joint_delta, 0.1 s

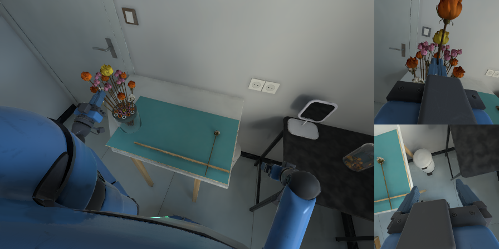R joints 1 -9 134 0 -93 0, 459 -220 179, 53 0 -85, 0 -100 0, 94. L joints 65 1 111 88 -56 -70, 443 563 341, 98 13 17, 13 -99 1, 4. Torso joints 737. Base. Head 22 54. Camera 98 27 833, 54 22 -81, 37 -93 0

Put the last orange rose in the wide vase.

L492494457529509442496 B500500500
